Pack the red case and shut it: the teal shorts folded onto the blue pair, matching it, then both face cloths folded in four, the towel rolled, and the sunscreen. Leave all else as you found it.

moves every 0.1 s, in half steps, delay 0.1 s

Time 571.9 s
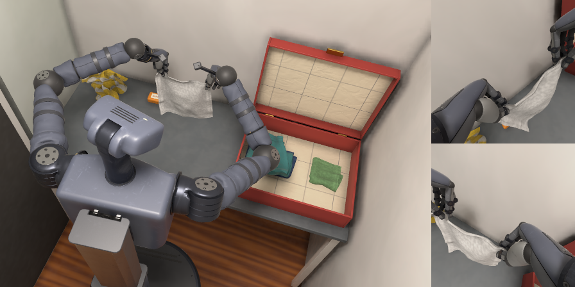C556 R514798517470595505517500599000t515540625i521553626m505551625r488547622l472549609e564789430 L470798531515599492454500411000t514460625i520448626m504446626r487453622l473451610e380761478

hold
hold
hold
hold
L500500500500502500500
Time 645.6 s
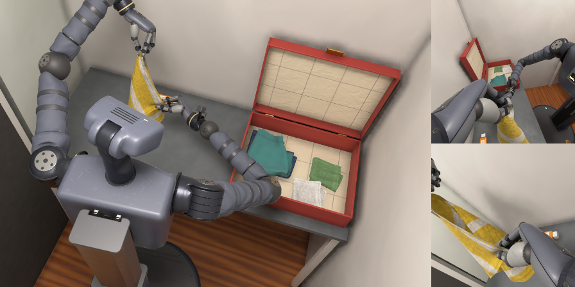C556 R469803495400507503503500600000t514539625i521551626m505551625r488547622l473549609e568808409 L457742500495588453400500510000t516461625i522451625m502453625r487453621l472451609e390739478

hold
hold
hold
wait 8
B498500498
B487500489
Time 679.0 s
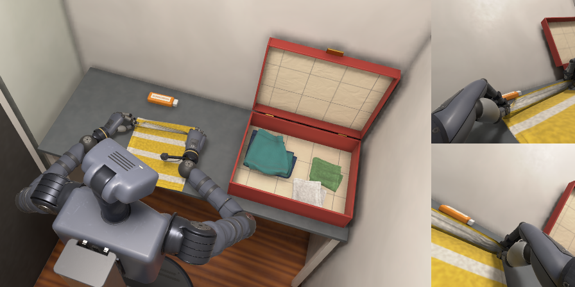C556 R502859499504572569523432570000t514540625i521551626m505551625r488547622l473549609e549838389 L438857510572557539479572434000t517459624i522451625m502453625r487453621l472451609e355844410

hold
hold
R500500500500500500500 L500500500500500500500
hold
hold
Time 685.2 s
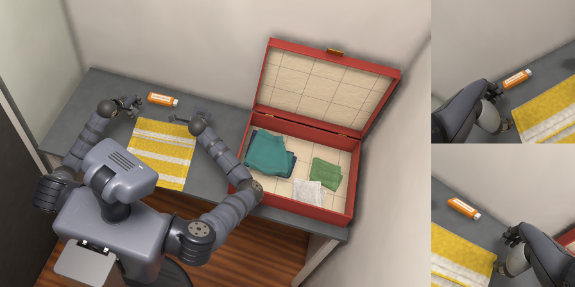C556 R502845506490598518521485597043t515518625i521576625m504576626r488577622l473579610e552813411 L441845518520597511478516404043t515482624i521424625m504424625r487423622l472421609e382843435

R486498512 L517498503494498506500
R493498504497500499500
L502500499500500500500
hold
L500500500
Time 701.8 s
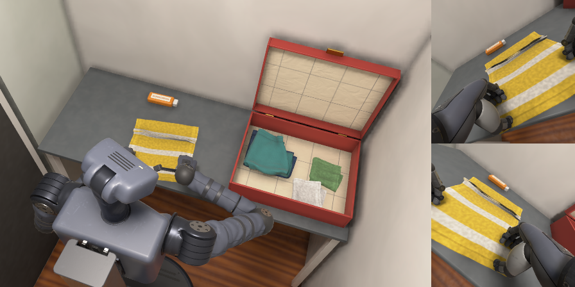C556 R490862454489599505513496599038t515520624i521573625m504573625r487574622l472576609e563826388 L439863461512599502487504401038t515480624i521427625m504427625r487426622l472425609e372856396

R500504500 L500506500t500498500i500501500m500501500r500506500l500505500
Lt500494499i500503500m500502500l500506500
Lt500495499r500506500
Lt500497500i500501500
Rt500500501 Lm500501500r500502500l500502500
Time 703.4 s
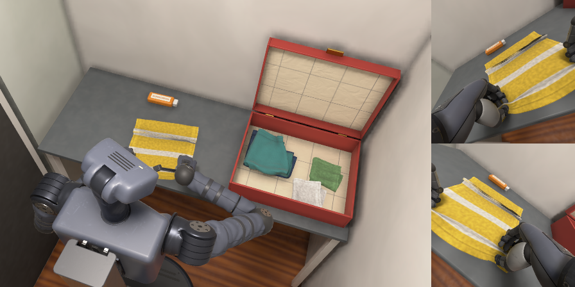C556 R490863454488599505513496599016t516531625i521562625m504561625r487561622l473562609e563826388 L439863461512599503487504401001t517456620i521440624m504441623r487440621l472438609e372856395

Rt499506499i500495500m500495500r500495500l500494500 Lt502482492i499515495m500506499r500503500l500503500
R500506500t500506499i500495500m500495500r500495500l500494500 Lr500503500l500503500
Rt500506500i500495500m500495500r500495500l500494500 Lt502481491i499515494m500506498
R500504500i500495500m500495500r500495500l500494500 L499504498t502480491i499516494m501507498r500503500l500502500
Rt500506500i500494500m500495500r500495500
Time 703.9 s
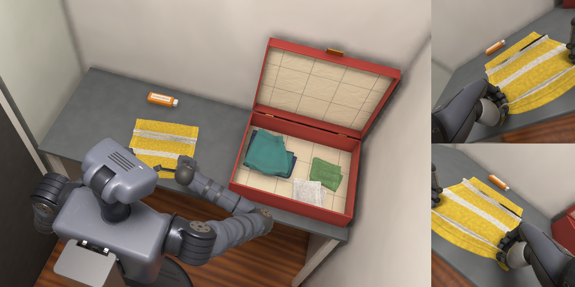C556 R490863454488599505513496599003t515537625i521556626m504554625r487553622l472552610e563826388 L439863461512599503487504401000t517456621i521440625m504442624r487444621l473442609e372856395

Rt500502499i500493499m500494500r500495500 L500506500t502480490i499517494m500507498l500501500
Ri500491498m500494500 Lt502480490i499518494r500502500l500502500
Rt501512496i499492497m501497498 Lm500507497
Rt502526491i498488495m501495496 Lt502479489i500518493m500508497
Rt504537484i498483492m501493495 L499504498t502478489i500519493r500502500l500501500
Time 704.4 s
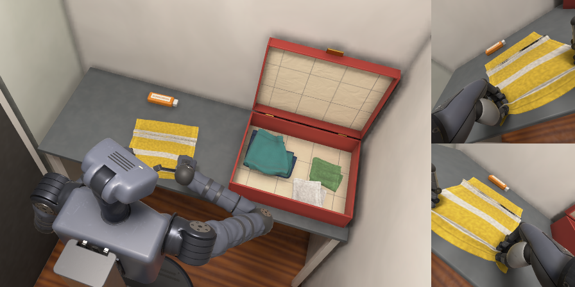C556 R490863454488599505513496599000t515535626i521550626m504550625r487547622l472549610e563826388 L439863461512599503487504401000t516456621i521441625m504443624r487446622l472445609e372856395

R500504500t504540481i498482491m501492495
Ri499481491 L500506500m501508497l500501500
Lt502477489l500501500
Lm501508497
Lr500501500l500501500
R501506502 Li497519492r500502500
Rt504537482 Lm501509496
hold
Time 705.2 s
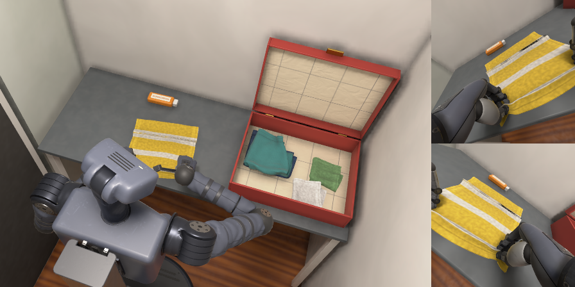C556 R490863454488599505513496599000t515538625i521553626m505552625r487547622l472549610e563826388 L439863461512599503487504401000t516456622i525442626m504444624r487449622l472447609e372856395

R501504502
hold
hold
L500504500
hold
hold
L502506499t502477488
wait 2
R501494504 L501494502499500498500
R502480506501500502500 L502480506
R501462509 L502462511499500498500
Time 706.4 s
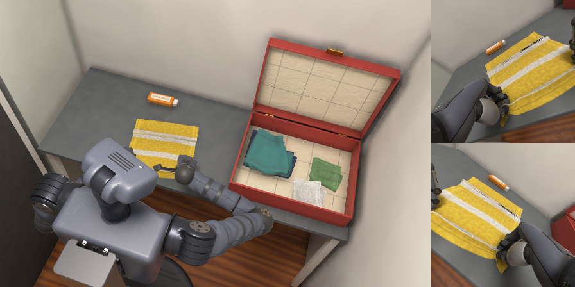C556 R490861455488599505513496599000t515539625i521553626m505552625r487547622l472549610e563826389 L439861462513599502487504401000t517456622i525442626m505444625r487449622l472447609e373856397

R502450511499500503500 L500448512498500497500
R502444513499500503500 L502444513
R502446513501500504500 L503444515498502497500
R503446515501502504500 L502444518498502494500
R504446517500502507500e505474518 L502446521497502492500
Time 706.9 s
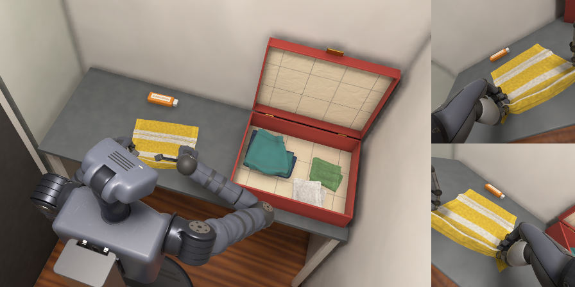C556 R490846458485599505514497599000t515539625i521553626m505552625r487547622l472549610e563821393 L440846465516599500486503401000t517456622i525442626m505444625r487449622l472447609e380855409

R505446518498502508500e507472517 L501446523497502492500
R505446518499502510500e504476517 L502446525497504492500
R505448518501504509500 L504448524497504492500
R505448518500504507500 L504448524497502492500e510474558
R502446518498502508500 L501446523497502492500e484460563
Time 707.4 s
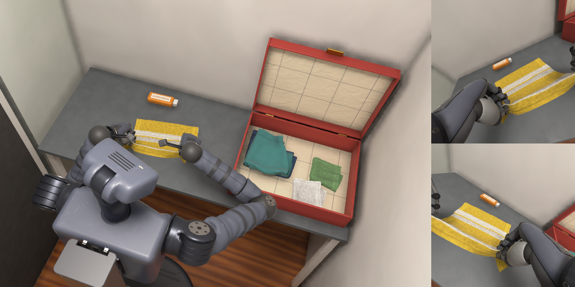C556 R491832463477597506517498599000t515539625i521553626m505552625r487547622l472549610e564814398 L441832472524597497484501401000t517456622i525443626m505444625r487449622l472447609e386851424

R500446514499502510500 L497448521497502492500e474454563
R500448512501502509500 L497448517497502492500e481458555
R501446509500502507500 L499446513496504491500e481456551
R501446504501502509500 L498444508496504491500e475454545
R498444501502504511500 L495444503498502489500e474454541
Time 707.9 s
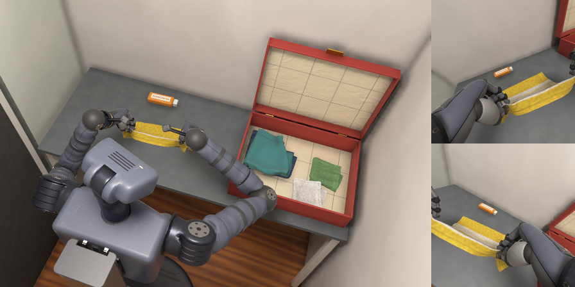C556 R491817466469595506518500598000t515539625i521553626m505552625r487547622l472549610e564808402 L440817476531595494481500402000t517456622i525443626m505444625r487449622l472447609e380838439

R496444498502504511500 L493444500498502489500e477456537
R494444494501502509500 L493444500498504489500e479456533
R496442493501502509500 L493442500498504489500e472452530
R496442493502504511500 L493442500498504489500e465446528
R494444492502504511500 L492442498498504489500e460442524
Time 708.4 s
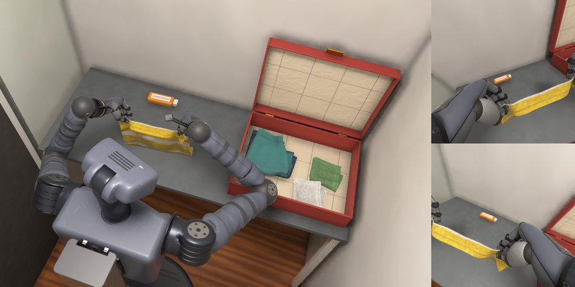C556 R490801465460591509522500598000t515539625i521553626m505552625r487547622l472549610e563803406 L439801476540591491478500402000t517456622i525443626m505444625r487449622l472447609e372825448

R492444488502504511500 L492444498498504489500e457442519
R492444488502504511500 L493446497498504489500e464448514
R494446487502502511500 L493448497498504489500e472452511
R495450484501502509500 L492448496496504491500e472454509
R493452483503504508500 L493450493496504491500e473456506
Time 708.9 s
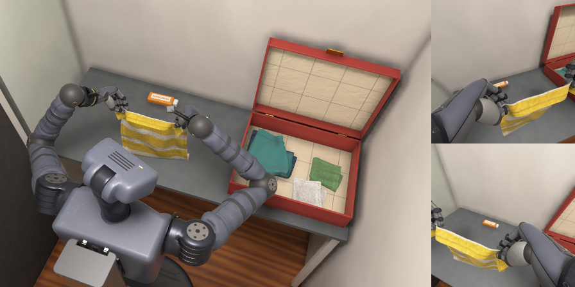C556 R488786462452587512525500597000t515539625i521553626m505552625r487547622l472549610e562796409 L437786475547587487475500403000t517456622i525443626m505444625r487449622l472447609e363811452

R491452479503504508500 L492452488497502492500e472456504
R488454474503504508500e503462505 L489456483498502494500e469458501
R486456468502504506500e512450500 L486456476497504492500e468458495
R487458463502502506500e516444495 L487456470499504491500e465458490
R485460459502502506500e515446490 L485458467500504493500e458454484
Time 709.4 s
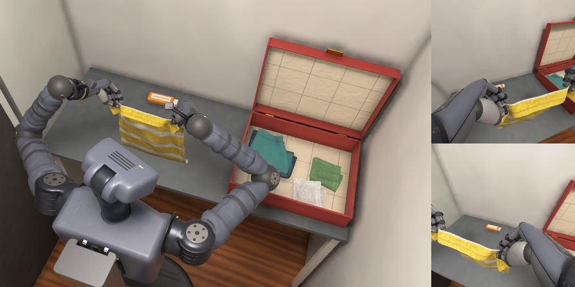C556 R484773455447583516528500596000t515539625i521553626m505552625r487547622l472549610e563785410 L434773469553583484472500404000t517456622i525443626m505444624r487449622l472447609e354799452

R487460458502504506500e514444488 L484462465498504494500e451454477
R487468466502502506500e513450487 L486470468497504495500e459460477
R491478475501502504500e508468490 L490478478497502495500e476478485
R497490488 L496488491
hold
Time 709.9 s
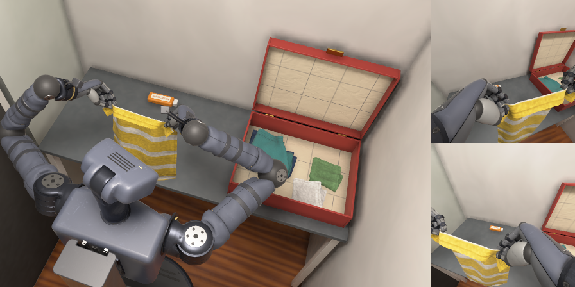C556 R481766446444581518531500595000t515539625i521553626m505552625r487547622l472549610e566775408 L432766462556581482470499405000t517456622i525443626m505444624r487449622l472447609e346790448

L501500502
R500500500
hold
L499500498
hold
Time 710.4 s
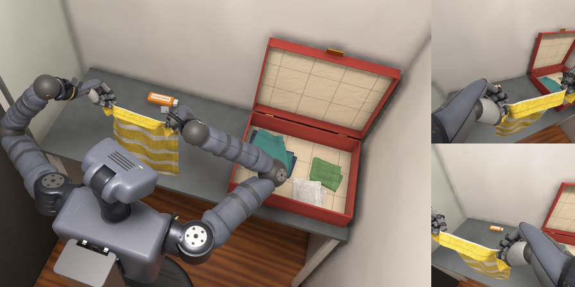C556 R481766447444581518531500595000t515539625i521553626m505552625r487547622l472549610e566775408 L432766462556581481470499405000t517456622i525443626m505444624r487449622l472447609e346791448

hold
hold
hold
hold
hold
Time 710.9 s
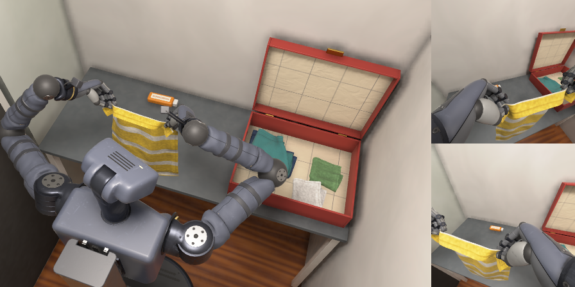C556 R481766447444581518530500595000t515539625i521553626m505552625r487547622l472549610e566775408 L432766462556581481470499405000t517456622i525443626m505444624r487449622l472447609e346791448

hold
hold
hold
hold
hold
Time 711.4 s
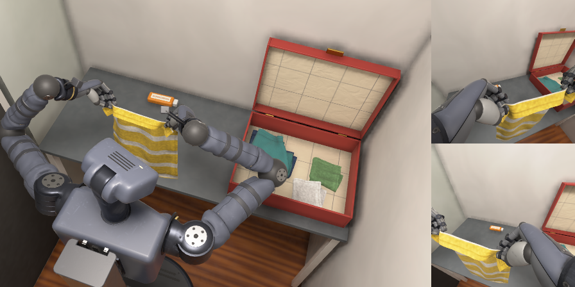C556 R481766447444581518530500595000t515539625i521553626m505552625r487547622l472549610e566775408 L432766462556581481470499405000t517456622i525443626m505444624r487449622l472447609e346791448

hold
hold
hold
hold
hold
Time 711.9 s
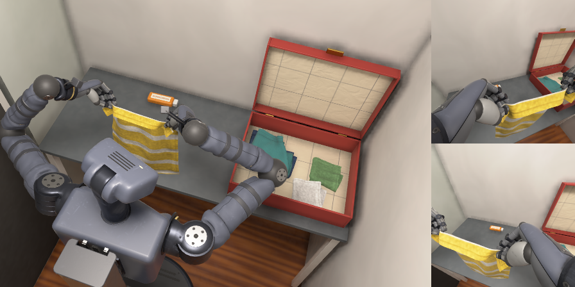C556 R481766447444581518530500595000t515539625i521553626m505552625r487547622l472549610e566775408 L432766462556581481470499405000t517456622i525443626m505444624r487449622l472447609e346791448

hold
hold
hold
hold
hold
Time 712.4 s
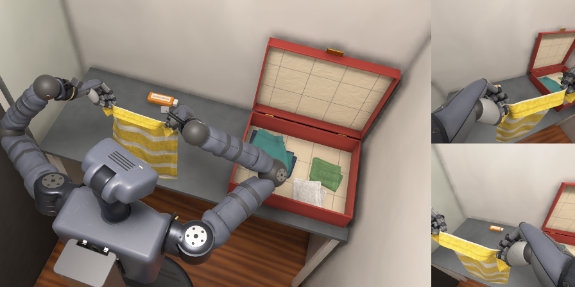C556 R481766447444581518530500595000t515539625i521553626m505552625r487547622l472549610e566775408 L432766462556581481470499405000t517456622i525443626m505444624r487449622l472447609e346791448

hold
hold
hold
hold
hold
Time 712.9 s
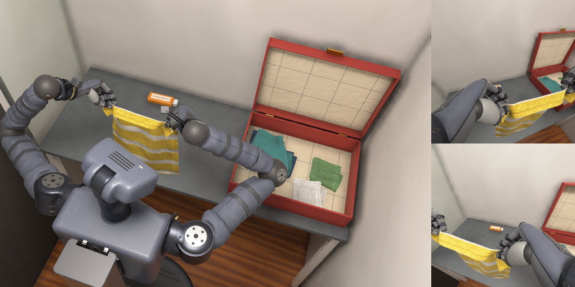C556 R481766447444581518530500595000t515539625i521553626m505552625r487547622l472549610e566775408 L432766462556581481470499405000t517456622i525443626m505444624r487449622l472447609e346791448

hold
hold
hold
hold
hold
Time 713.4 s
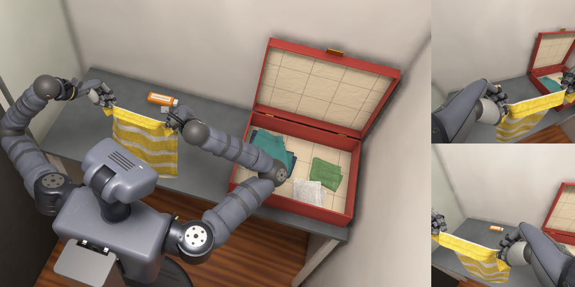C556 R481766447444581518530500595000t515539625i521553626m505552625r487547622l472549610e566775408 L432766462556581481470499405000t517456622i525443626m505444624r487449622l472447609e346791448

hold
hold
hold
hold
hold
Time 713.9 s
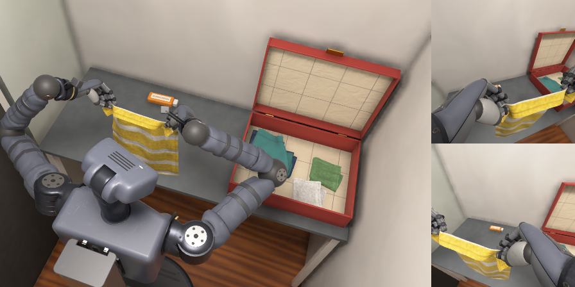C556 R481766447444581518530500595000t515539625i521553626m505552625r487547622l472549610e566775408 L432766462556581481470499405000t517456622i525443626m505444624r487449622l472447609e346791448

hold
hold
hold
hold
hold
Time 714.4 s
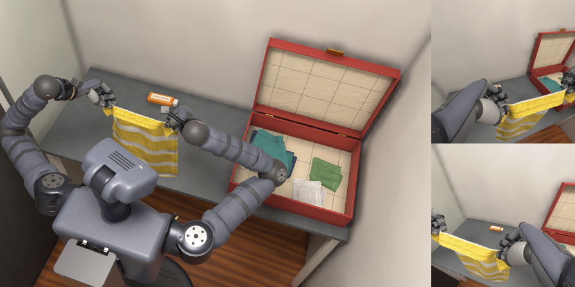C556 R481766447444581518530500595000t515539625i521553626m505552625r487547622l472549610e566775408 L432766462556581481470499405000t517456622i525443626m505444624r487449622l472447609e346791448

hold
hold
hold
R495500484498500501500 L495500484498500501500
R490500466495500503500 L489500469496500501500
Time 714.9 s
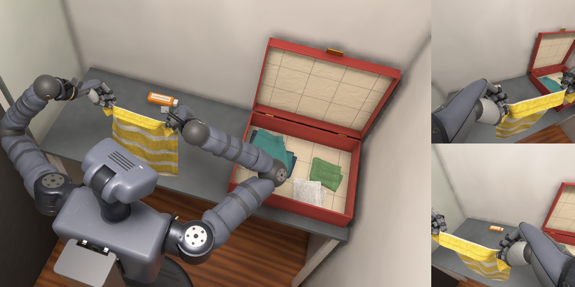C556 R481766446444581518531501595000t515539625i521553626m505552625r487547622l472549610e566774408 L431766461556581481470499405000t517456622i525443626m505444624r487449622l472447609e346790447

R485498452493500504500e508470487 L484500453492500503500
R484500446491500504500e511460483 L482500447489500502500
R486502454489500505500 L485500452489500502500e473480477
R490506466487498506500 L490506466488500503500e470476472
R495518482491498504500 L493518483489502502500
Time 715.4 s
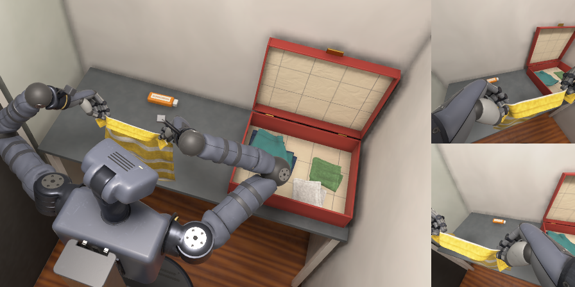C556 R477767433440579510530510595000t515539625i521553626m505552625r487547622l472549610e567769406 L427767449554580474470490405000t517456622i525443626m505444624r487449622l472447609e339786442

R498532494492500503500 L497532495494502502500
R500546500494500502500 L500546500494500502500
R501552502496500501500 L501552502
R503546508 L504546509499500503500
R506536520501500497500 L506536520502500503500
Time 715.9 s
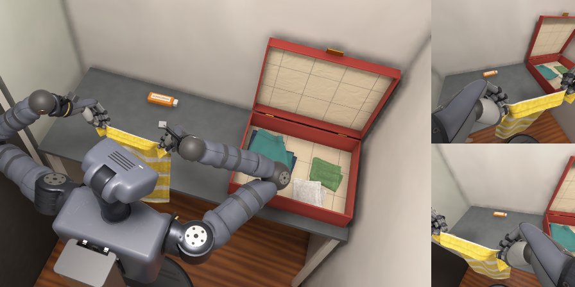C556 R477778433439579507530515594000t515539625i521553626m505552625r487547622l472549610e569777405 L427778449553579471470485406000t517456622i525443626m505444624r487449622l472447609e334790434

R513530537501500494500 L513530537504500502500
R516526549501500494500 L516528547506500501500
R516526549502498496500 L516526549506502501500
R515526545504500495500 L516526547505500504500
R513526542503500493500 L516526542505500504500
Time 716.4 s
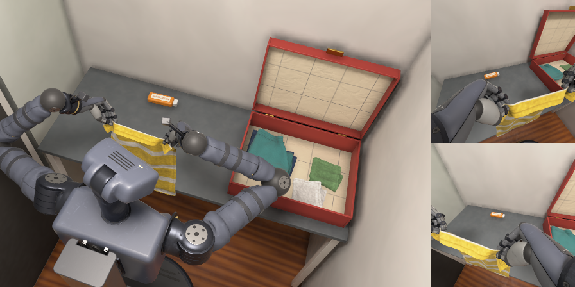C556 R481786445443582508530512595000t515539625i521553626m505552625r487547622l472549610e570784403 L431786461551582473470488406000t517456622i525443626m505444624r487449622l472447609e337795438

R513526542502500492500 L515526541506500506500
R513526542502500492500 L512526540506500506500
R513526542503500493500 L512526540506500506500
R512526540503500493500 L515526541506500506500
R512526540502500492500 L515526541506500506500e529526519
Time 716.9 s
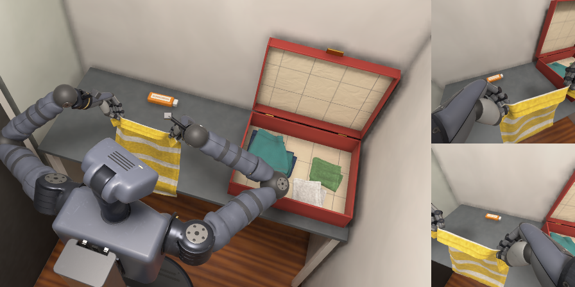C556 R484793455448585508530509595000t515539625i521553626m505552625r487547622l472549610e569787404 L434793471547585477469491405000t517456622i525443626m505444624r487449622l472447609e341799441

R512526540502500492500e492518506 L515526541506500506500e528528517
R510526541501500494500e490522507 L514528539506500506500
R512528540500500493500 L514528539506500506500
R511528538502500492500 L513528537506500506500
R511530538502500492500 L513528537506500506500
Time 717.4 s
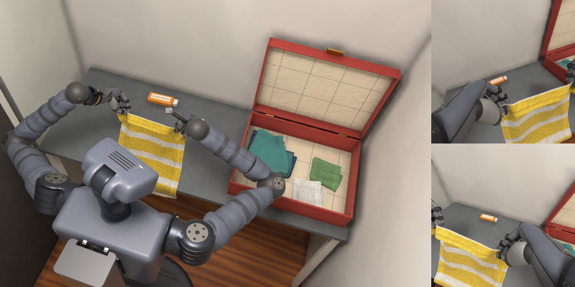C556 R488801467455589509530506595000t515539625i521553626m505552625r487547622l472549610e567792405 L438801483541589482469495405000t517456622i525443626m505444624r487449622l472447609e349805446

R511530538500500493500 L513530537504500507500
R511530538500500493500 L513530537504500507500
R513530537500500493500 L514530536506500506500
R511532536500500493500 L514532536506500506500
R510532537502500492500 L514534536504500507500
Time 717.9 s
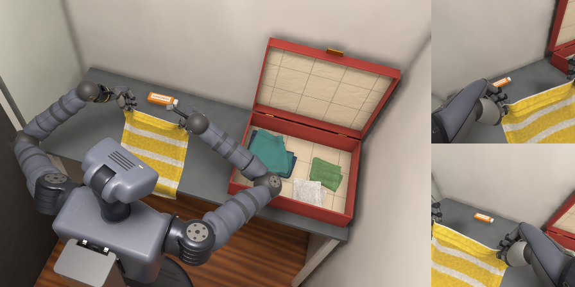C556 R491810478461592508530504595000t515539625i521553626m505552625r487547622l472549610e565794407 L442810493536592485469497405000t517456622i525443626m505444624r487449622l472447609e354808448

R510534537499500491500 L513532537504500507500
R511532538499500491500 L511532536504500507500
R511532536500500493500 L511534536504500507500
R510534534502500492500 L513534534504500507500
R511534536502500492500 L513534534504500507500
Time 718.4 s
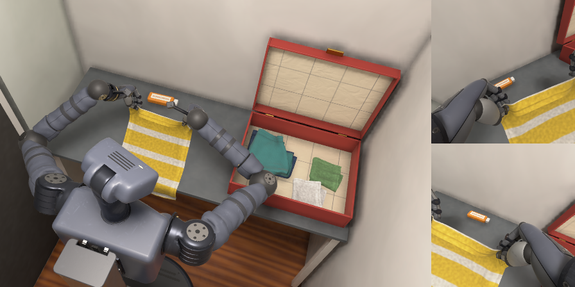C556 R494819488469595508530502595000t515539625i521553626m505552625r487547622l472549610e561797410 L445820504530595489469498405000t517456622i525443626m505444625r487449622l472447609e360811451

R510534537500500493500e488502510 L513534534504500507500
R509534535499500491500m500490495 L513534534506500506500
R511534536499502491500 L512534533506500506500
R510534534500502493500 L512534533504498507500
R510534534501500494500 L512534533504498507500
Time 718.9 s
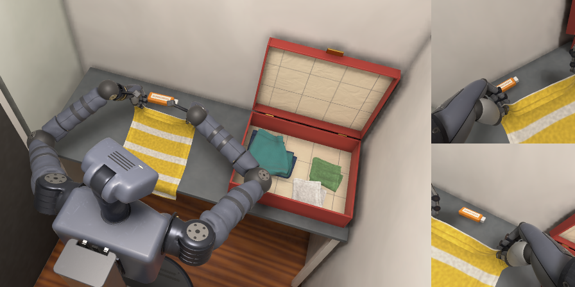C556 R497829498476597507530500595000t515539625i521553626m505552625r487547622l472549610e557798413 L448829513524597492469500405000t517456622i525443626m505444625r487449622l472447609e366813453

R510536534503500493500 L511536536505500504500
R510536534503500493500 L510536534505500504500
R510536534501500494500 L512536533505500504500
R509536532501500494500 L512536533505500504500
R509536532502500492500 L512536533505500504500
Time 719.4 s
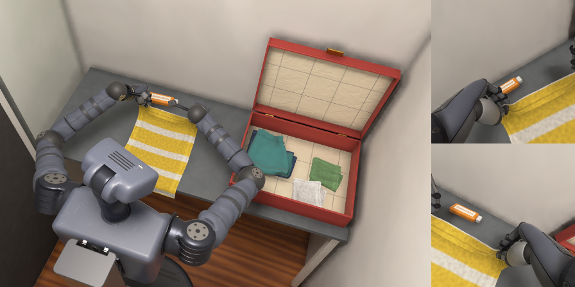C556 R500839507482598508530498595000t515539625i521553626m505552625r487547622l472549610e552801416 L451839523520598496469503405000t517456622i525443626m505444625r487449622l472447609e372816454

R509536532 L511536531506500506500
R509538532501502494500 L511538531506498506500
R509536532501502494500e477504513 L510536529505498504500
R508528526501500494500e482500512 L509530525502500503500
R505520518501500494500 L507522517502500503500
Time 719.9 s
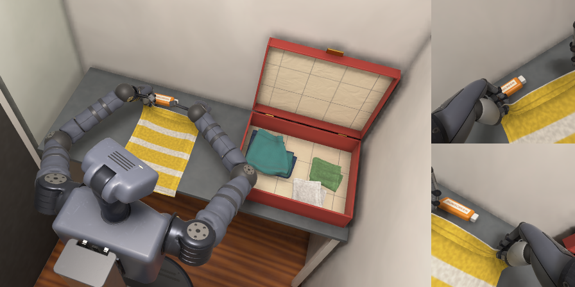C556 R503849515487599509530496595000t515539625i521553626m505552625r487547622l472549610e546803419 L454849531515599500469505405000t517456622i525443626m505444625r487449622l472447609e379818456

R503510508 L503510508
hold
hold
R500500500 L500500500
hold
hold
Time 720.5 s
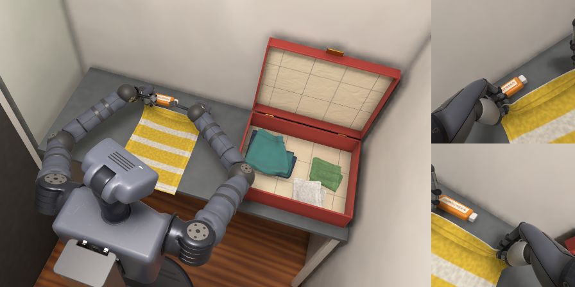C556 R503850517488599509530495595000t515539625i521553626m505552625r487547622l472549610e545803420 L454850532515599501469505405000t517456622i525443626m505444625r487449622l472447609e380818456

hold
R497502492504500499500 L498500494506500498500
R496504486511500498500 L496502486509500496500
R493506478516500495500 L493504478516500495500
R491506472522500493500 L492506474522500493500
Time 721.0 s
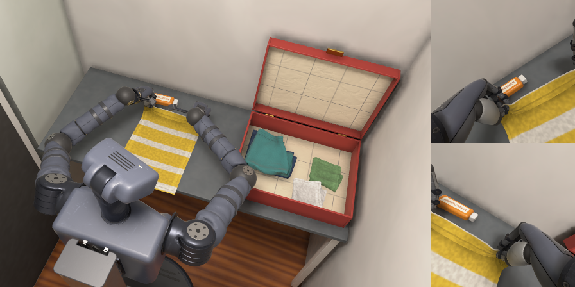C556 R503851514491598516530488595000t515539625i521553626m505552626r487547622l472549610e547806417 L454851530517598508470513406000t517456622i525443626m505444625r487449622l472447609e376821453

R490508471524500493500 L490508471523500492500
R491508472526500492500 L490508471525500491500m500509496e457522464
R491512472526500492500 L491512472525500491500
R491516472526500492500 L491514472526500492500l500501500
R492518474526500492500 L492516474526500492500
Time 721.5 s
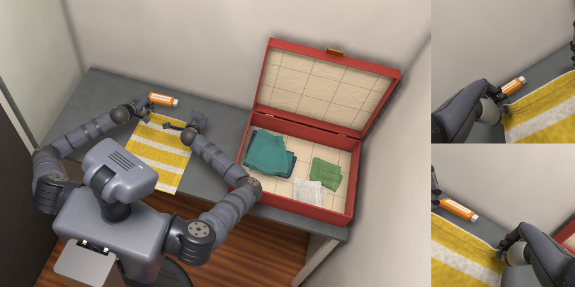C556 R500854507498592539528463588000t515539625i521553626m505553626r487547622l472549610e552814409 L451853523524592531472537412000t517456622i525443626m504444625r487449622l472447609e365828442

R492518477525500491500e503530476 L493518476525500491500
R493518478525500491500e500530478 L495520477527500490500
R493516478528500491500e499534477 L493518478528500491500
R493518478528500491500e496534476 L494516480526500492500
R492516481526500492500 L495514482526500492500
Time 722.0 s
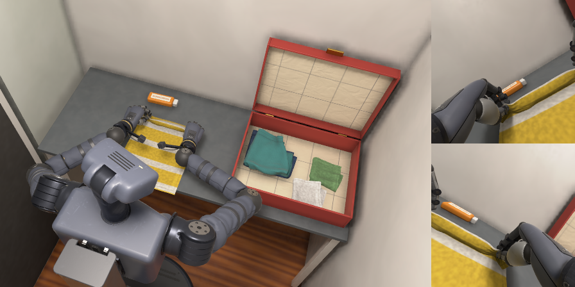C556 R499858502505579561524440576000t515539625i521553626m505553626r487547622l472549610e553823403 L450857518531579552476560424000t516455621i525443626m504444625r487449622l472448609e362839428

R496514486522500493500 L495514484522500493500
R496510491516500495500 L495512489516500495500
R497504495508500497500 L498506494
hold
hold
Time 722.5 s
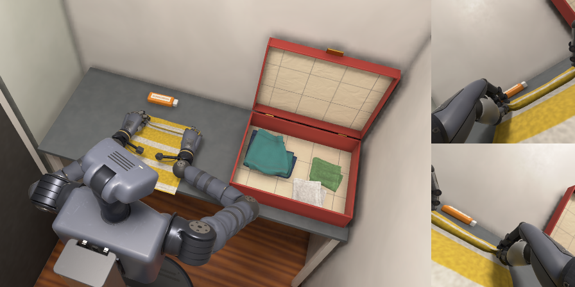C556 R498859500508571570522430568000t515540625i521554626m505553626r487547622l472549610e551827400 L449859515534571561478569431000t516455621i525443626m504444625r487449622l472448609e364846419

hold
Rt504532485i498481492m500491495r500502500l500501500 Lt502481490i496516493m500508496r500499500l500498500
R501498497t502515493i500496498m500501498r500507500l499507501 L500498500t500495497i497506497m500500498r500492500l500493501
Rt500494498i499506498m500511499r499517500l499519501 L499498498t499512502i497495499m500492500r501490500l500489500
R501496497t498486499i498513500r500515500l500518500 L498496497501500502500t499518503i497491500m500489500r501486500l500488500
R498496497t500484500i498516499m500514500r501509499l501513499 L498496497t499520504i497490500m500490501r500492500l501493500
R498496497i499510500m500507501r501507500 L499496498t500511502i499494501m500495501r500493500l500493500
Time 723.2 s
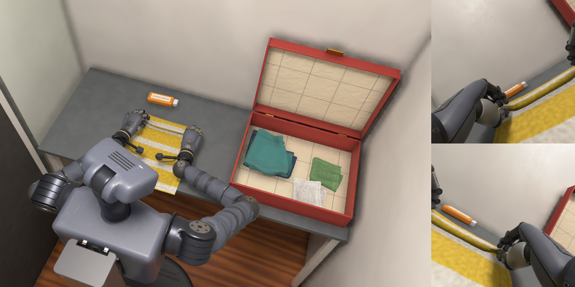C556 R498859499508571570522430568016t515532624i522563626m504562625r487563622l472567610e552827400 L449859515534571562478570432017t515468624i522436625m504435625r488437622l472436609e364845419

Rt500497500i499502499l501502499 L499498498t500503500i500498500m500499500
R502498499i500498500 L499498498
Rm500499500
hold
hold
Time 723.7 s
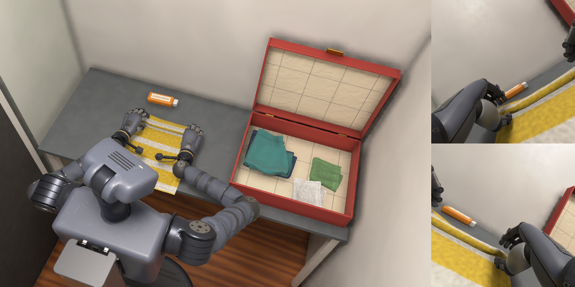C556 R498858499508571570522430568027t515526624i521568626m504567626r488568622l473570609e552827400 L448858515534571561478570432026t515474624i521432625m504432625r488432622l472431609e363845419

R497496492498500501500t500494501i500507500m500507500r500507500l500507500 L499496491t500507500i500494500m500493500r500493500l500493500
R496490486497500502500 L497490485496500501500
R495486484492500503500t500495500i500505500l500505500 L496484486491500501500i500495500m500495500
R495482489486502504500 L498480489488500503500t500502500
R499478498480500506500 L501478497480500506500
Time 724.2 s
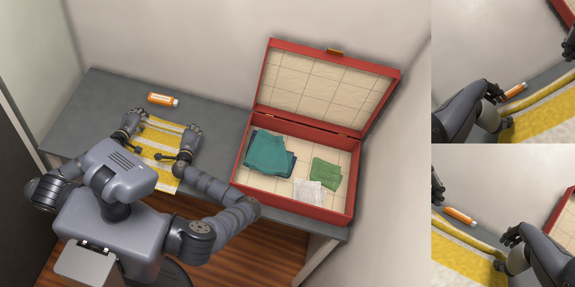C556 R497856496506575565524435572039t515520624i521574626m504574626r488575622l473576609e553826399 L448855512533575557477565428039t515480624i521426625m504426625r488425622l472424609e360842421

R503476508474500508500e512466521 L502478506472500509500
R506478513471500510500e509460528 L503478512471500510500
R503478515471500510500 L504480514471500510500
R504484514469500508500 L505484516471500510500e509456554
R505490516469500508500 L504490517471500510500
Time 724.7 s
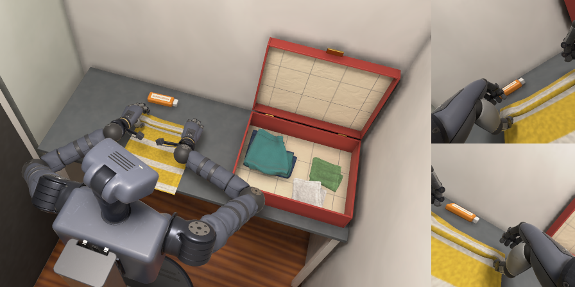C556 R497851498499590543528459587039t515520624i521574626m504574626r488575622l473576609e555817406 L449851514526590535473542413040t515481624i521426625m504426625r488425622l472424609e359830436

R507496517471500510500 L504494517471500510500
R505498518471500510500 L507498517471500510500
R506498520471500507500 L507498522471500510500
R507500522471500507500 L507500522472500511500
R507500522469500508500 L507500522472500511500
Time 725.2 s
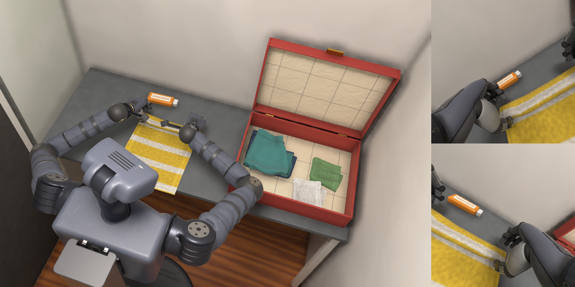C556 R499850502492598517530486594039t515520624i521574626m504574626r488575622l473576609e552810412 L450850518516598509470514406040t515481624i521426625m504426625r488425622l472424609e367823447

R508500523469500508500 L508500523471500510500
R508500523472500509500 L509500525472500509500
R508502526474500508500 L509502525473500510500
R507504522477500505500 L506502520478500510500
R505500516483500504500 L504502514484500505500
